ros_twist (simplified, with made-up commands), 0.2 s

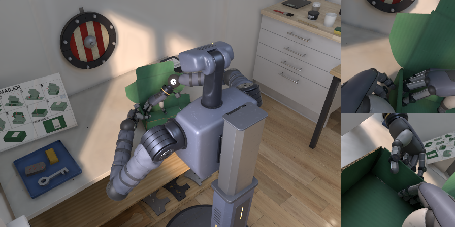R 554 -57 19, 3 13 -99, 22 97 13, 96, tips 17 -17 120, 21 106 124, 4 108 126, -13 107 122, -28 104 102. L 537 20 60, 9 -83 -55, -99 -12 2, 39, tips 31 -15 124, 11 -95 124, 6 -44 67, -10 -42 60, -21 -41 54. Base. Camera -621 634 1143, 64 -43 -64, -58 -81 -3

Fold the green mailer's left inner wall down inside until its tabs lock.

right_twist: {linear: {x: 0.003, y: 0.015, z: 0.005}, angular: {x: 0.00, y: 0.00, z: 0.00}}
right_gripper: {position: 0.096}
right_thumb: {thumb_x: 0.000, thumb_y: 0.000, thumb_z: 0.000}
right_index: {index_x: 0.000, index_y: 0.000, index_z: 0.000}
right_middle: {middle_x: -0.001, middle_y: -0.005, middle_z: 0.002}
right_ring: {ring_x: 0.000, ring_y: 0.000, ring_z: 0.000}
right_little: {little_x: 0.000, little_y: 0.000, little_z: 0.000}
left_twist: {linear: {x: 0.011, y: 0.011, z: 0.059}, angular: {x: -0.05, y: 0.85, z: -0.13}}
left_gripper: {position: 0.014}
left_thumb: {thumb_x: 0.006, thumb_y: -0.059, thumb_z: -0.013}
left_index: {index_x: 0.005, index_y: 0.060, index_z: -0.012}
left_middle: {middle_x: 0.000, middle_y: 0.000, middle_z: -0.006}
left_ring: {ring_x: 0.000, ring_y: 0.000, ring_z: -0.006}
left_little: {little_x: -0.002, little_y: -0.004, little_z: -0.006}
cmd_vel: {linear: {x: 0.000, y: 0.000}, angular: {z: 0.00}}
